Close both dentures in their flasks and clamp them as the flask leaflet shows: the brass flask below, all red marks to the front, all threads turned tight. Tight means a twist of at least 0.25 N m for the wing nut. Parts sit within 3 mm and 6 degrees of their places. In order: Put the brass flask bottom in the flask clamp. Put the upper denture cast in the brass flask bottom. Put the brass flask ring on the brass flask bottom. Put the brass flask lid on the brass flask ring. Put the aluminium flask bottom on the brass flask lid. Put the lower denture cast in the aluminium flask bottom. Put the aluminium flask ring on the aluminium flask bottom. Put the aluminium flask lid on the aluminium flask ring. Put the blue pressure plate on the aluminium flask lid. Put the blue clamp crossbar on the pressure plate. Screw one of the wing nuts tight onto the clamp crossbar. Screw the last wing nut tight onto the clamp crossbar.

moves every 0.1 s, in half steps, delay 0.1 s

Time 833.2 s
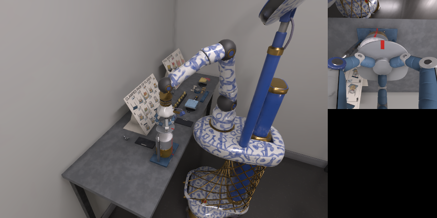C535 R503668447500600499419500441030t500477632i520512632m481511631e573570471

R499588524
R500572506
R500546503
R501520501
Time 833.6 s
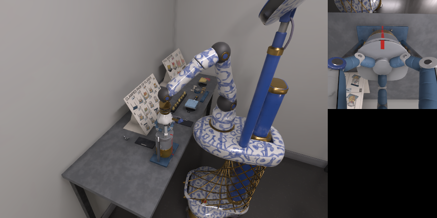C535 R502684451500600500419500442030t500477632i520512632m481511631e566573469

hold
hold
hold
R499500499
R499506499
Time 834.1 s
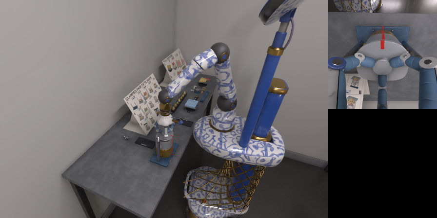C535 R502685452500600500419500442030t500477632i520512632m481511631e565573468

R497510500499502499500
R499510501
R500510500
R501510499
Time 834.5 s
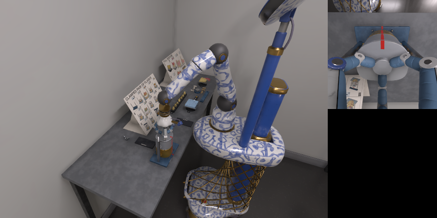C535 R502687451500600500418500442030t500477632i520512632m481511631e564574468

R500510500
R500510500
R500500500
Ri483488487m517489488
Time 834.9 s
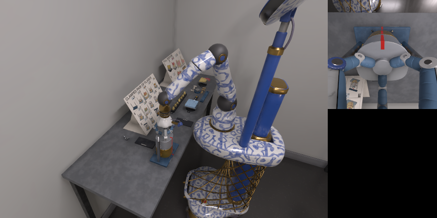C535 R502688451500600500418500442030t500477631i520512631m481511631e563574467

hold
hold
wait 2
R500500500500500503500t500512493i485489489m514491490
Rt500505497i493495496m507496496
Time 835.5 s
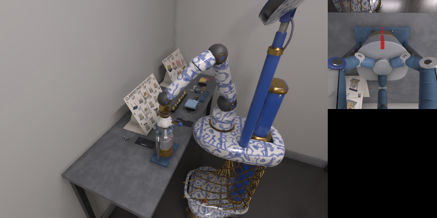C535 R502688451500600500418500442030t500477631i520512631m481511631e563574467

Rt500499500i500500501m500500501
Rt500499500i501501500m499501500
R500500500t500498500i501501500m499501500
R500496500t500498500i502501500m498501500
R500480500t500497500i503502500m497502500
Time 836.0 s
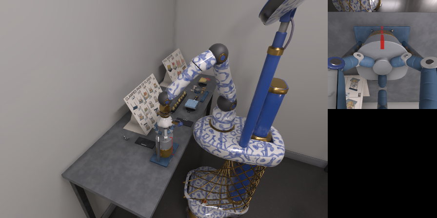C535 R502688451499600500418499442034t500474632i522513632m479512632e563574467

R501456501i502501500m498501500
R503422506t500495501i505503501m495503501
R501398516m495503501
R504408541t500496501
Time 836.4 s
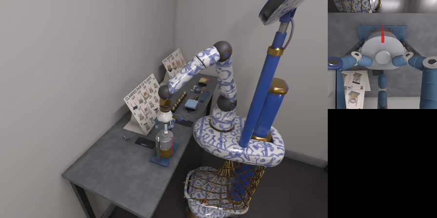C535 R502676452499600500418499442042t500470632i526515632m475514632e568572470

R507438569t500498501
R509474602
R509502622
R510518634501498499500
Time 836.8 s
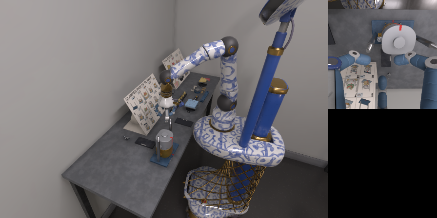C535 R504666468499600499418499442048t500467633i528516633m472516633e577569478

R510522634
R512524633
R513524631
R513522634
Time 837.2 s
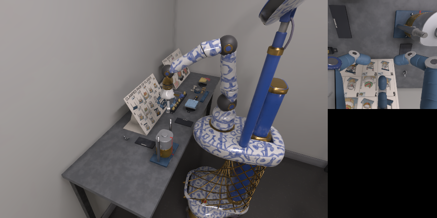C535 R506670495500600499419499441048t500467633i528516633m472516633e577568482

R515522633
R520524633
R527524631503500500500
R534524630e460514526
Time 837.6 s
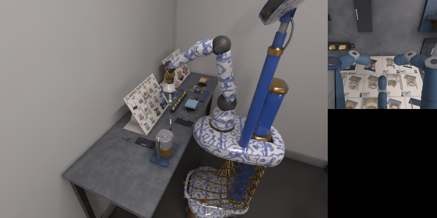C535 R510675522500600499419499441048t500467633i528516633m472516633e571570486

R541522626e462516530
R550524623e465516538
R557524621
R563524619
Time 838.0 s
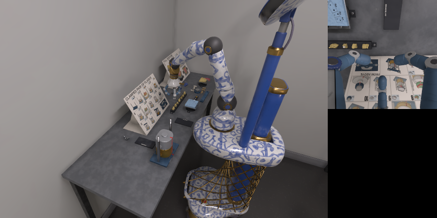C535 R520680548499600499419499441048t500467633i528516633m472516633e563573493

R565522616
R568522613503498500500
R571522613
R571522613
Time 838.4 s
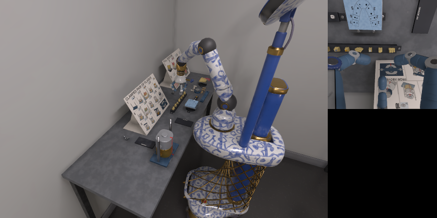C535 R534685572499600499420499441048t500467633i528516633m472516633e559578506

R571524613e489540576
R570524612
R570522612
R571522613
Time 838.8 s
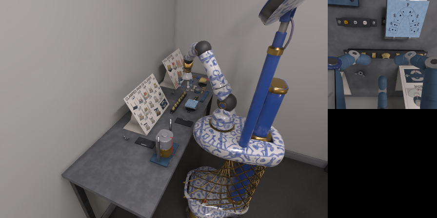C535 R548689595499600499420499441048t500467633i528516633m472516633e557586523

R571522610
R571524613
R570522612e533576586
R568522610e540584582
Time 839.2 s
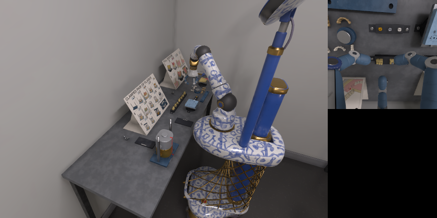C535 R564694618500600499420499440048t500467633i528516633m472516633e562598541

R565524607e550594580
R553536586e550590566
R536546561e537580548
R516542532
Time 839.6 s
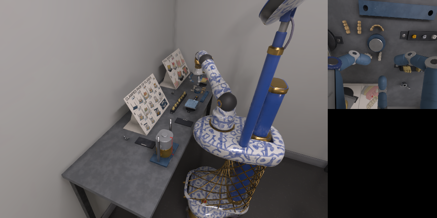C535 R576701638500600499420499440048t500467633i528516633m472516633e572617558

R506534514
R499520504
hold
hold
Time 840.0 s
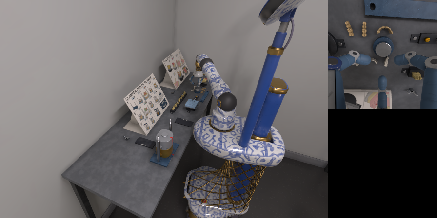C535 R578707641500600500420499440048t500467633i528516633m472516633e574626562

R499498499
hold
R500500500
R506508497
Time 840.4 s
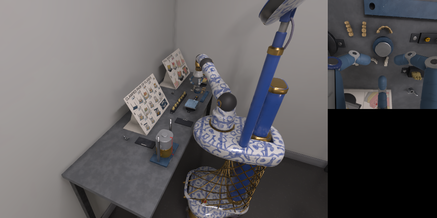C535 R578707640500600500420500440048t500467633i528516633m472516633e574625561

R511518491
R513528490
R510538493
R504546496
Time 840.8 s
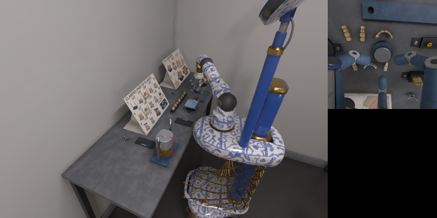C535 R580711639499600500420500440048t500467633i528516633m472516633e574625561

R501548499
R500540500
R500526500
R500512500
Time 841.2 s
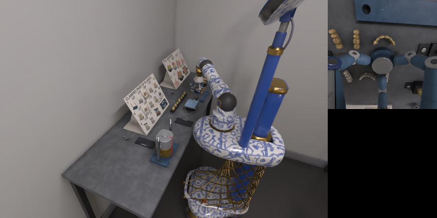C535 R580720639499600500420499440048t500467633i528516633m472516633e574629563

hold
hold
Rt500503500i498499500m502499500
Rt500508500i493496500m507496500
Rt500512499i490494500m510494500
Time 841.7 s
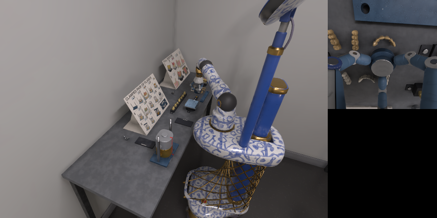C535 R580721639500600500420500440046t500469633i527516633m473516633e574630563

Ri489494500m511494500
Rt500503498i497498498m503498498
Rt500509494i489493491m510494492
Rt500515490i482489485m517490485
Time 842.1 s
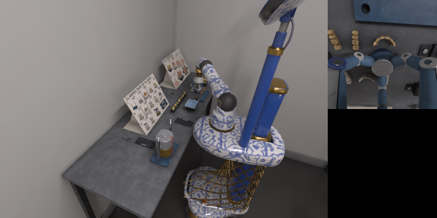C535 R580721639500600500420500440035t500474634i522513634m479512634e574630563

Rt500512493i486491490m514493490
hold
Rm513493492
hold
hold
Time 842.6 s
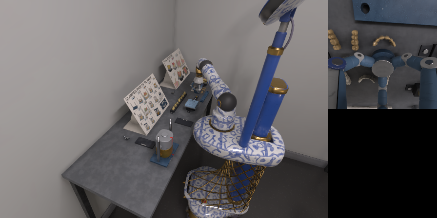C535 R580721639500600500420500440033t500475633i522513632m479512632e574630563

R500480500
R497458497
R491422489t500512493i485490490m514492491
R483396475
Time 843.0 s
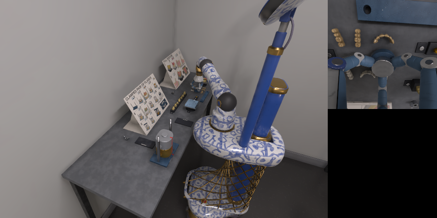C535 R580716639500600500420500440033t500475633i522513632m479512632e574628562

R467394451500498500500t500513492i483488488m516491489e466406449
R455410427t500515491i482487486m518490488
R439432408t500516490i481487485m518490487
R435454398
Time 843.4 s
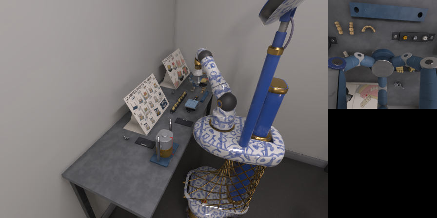C535 R572696627499600501420500440033t500475633i522513632m480512632e568609552

R432466393
R430470391
R429472390e471442412
R430472391
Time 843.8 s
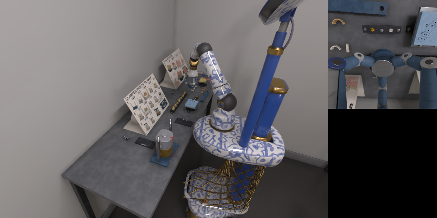C535 R558689606499600501420500440033t500475633i522513632m480512632e561592534

R430472394
R432472393
R430472391
R430472391
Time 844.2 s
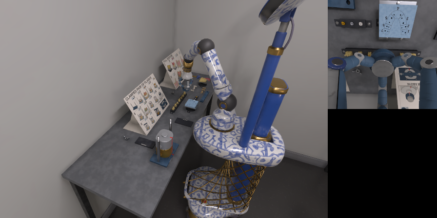C535 R544684584499600501420500440033t500475633i522513632m480512632e559581516

R430472391
R430472388
R435472390
R439472388
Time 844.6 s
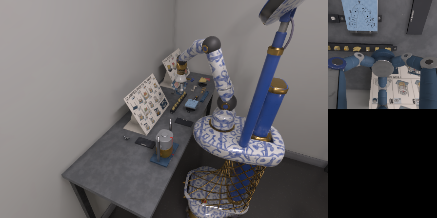C535 R530679561499600501420500440033t500475633i522513632m480512632e563575501

R445472386
R447470383
R453470383
R457472379
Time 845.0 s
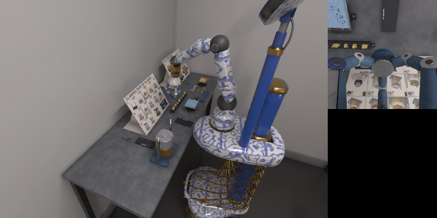C535 R518673538500600501420500440033t500475633i522513632m480512632e570570492

R463472378
R467472377
R471472376
R477472376
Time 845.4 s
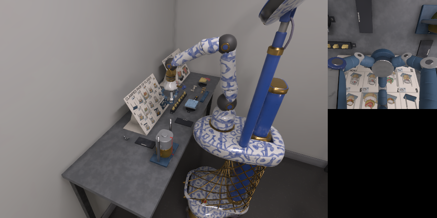C535 R511668513500600501420500440033t500475633i522513632m480512632e578568486

R480472373497500500500
R484472374
R485472373
R487474374i481486485
